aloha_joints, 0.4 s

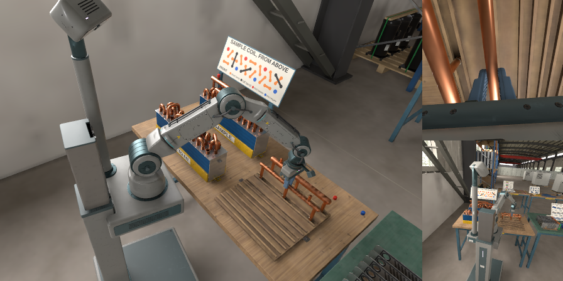R joints 10 52 -17 78 17 53 48, 637 -209 95, -1 0 -100, -98 -20 1, 17. Torso joints 536. Base. Camera -142 -850 1097, 38 67 -64, 89 -45 6
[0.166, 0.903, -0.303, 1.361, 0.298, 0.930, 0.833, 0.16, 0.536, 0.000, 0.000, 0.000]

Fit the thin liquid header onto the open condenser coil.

[0.084, 0.718, -0.334, 1.495, 0.264, 0.980, 0.883, 0.00, 0.536, 0.000, 0.000, 0.000]
